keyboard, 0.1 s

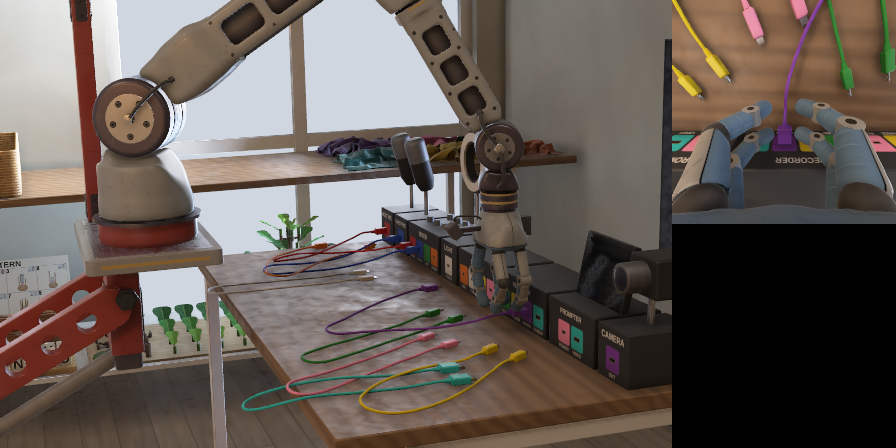R 248 472 1668, 1 100 0, -31 0 95, 25, tips 19 -21 147, 18 21 147, -18 20 147, -18 -21 147. Base. Camera 527, -1 20 98, 100 3 0

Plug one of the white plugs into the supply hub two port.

> a6 r11 s2 x1
